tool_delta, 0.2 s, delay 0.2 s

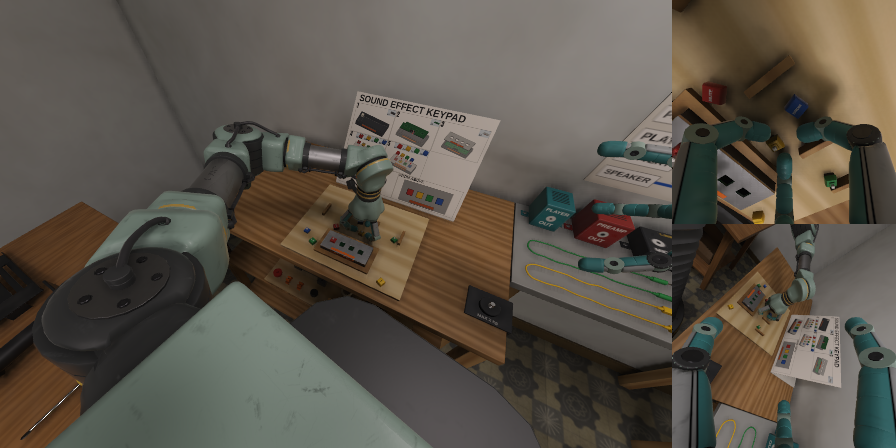R 358 229 220, -66 49 57, 42 -40 82, 142, tips 0 -82 147, 71 41 147, -71 41 147. L 80 555 441, 0 100 1, 56 -1 83, 32, tips 0 24 133, 22 -12 132, -21 -12 132. Base. Camera 570, 0 76 65, 100 0 0

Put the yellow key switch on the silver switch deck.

R500500500 L500499483500500500492t500496499i494503498m506502498 B500500500
